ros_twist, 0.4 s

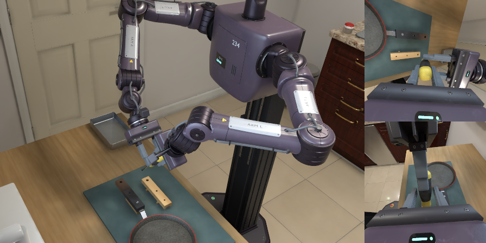R 478 121 197, -8 76 -64, 100 10 -1, 42. L 475 141 219, 6 -59 -80, 8 -80 60, 29. Base. Camera 925 927 1042, -45 -67 -60, -86 51 7

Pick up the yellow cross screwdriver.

right_twist: {linear: {x: 0.000, y: -0.004, z: 0.003}, angular: {x: 0.00, y: 0.00, z: 0.00}}
right_gripper: {position: 0.055}
left_twist: {linear: {x: 0.000, y: 0.000, z: 0.000}, angular: {x: 0.00, y: 0.00, z: 0.00}}
left_gripper: {position: 0.000}
cmd_vel: {linear: {x: 0.000, y: 0.000}, angular: {z: 0.000}}
